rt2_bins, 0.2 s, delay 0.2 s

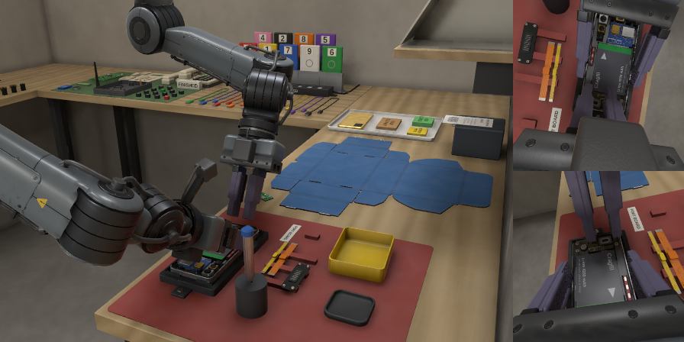R 271 14 32, -1 83 -56, 100 0 -1, 76. L 285 56 61, 0 -50 -87, -100 -1 0, 18. Base. Camera 641 -583 426, -42 83 -37, 89 45 -2

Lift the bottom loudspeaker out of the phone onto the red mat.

0 128 128 128 128 128 128 77 129 129 121 128 128 128 198 128 128 128
